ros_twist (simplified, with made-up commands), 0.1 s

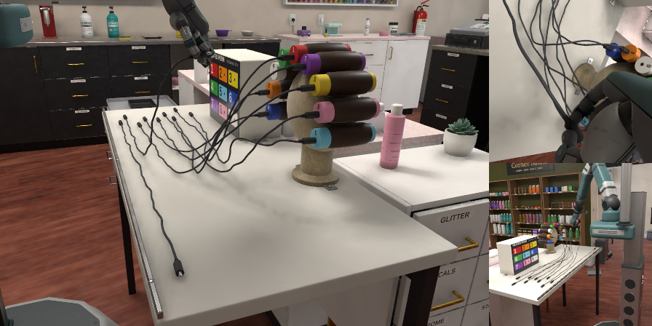R 450 -327 278, 5 -77 -63, 65 51 -57, 0, tips 16 37 105, 19 57 107, 7 45 63. Camera 254 -1036 370, 34 87 -36, 93 -36 2

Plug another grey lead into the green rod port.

twist: {linear: {x: 0.119, y: 0.097, z: 0.014}, angular: {x: -0.07, y: 0.28, z: 0.65}}
gripper: {position: 0.000}
thumb: {thumb_x: 0.001, thumb_y: 0.019, thumb_z: -0.020}
index: {index_x: 0.010, index_y: -0.010, index_z: -0.020}
middle: {middle_x: 0.000, middle_y: 0.000, middle_z: 0.000}
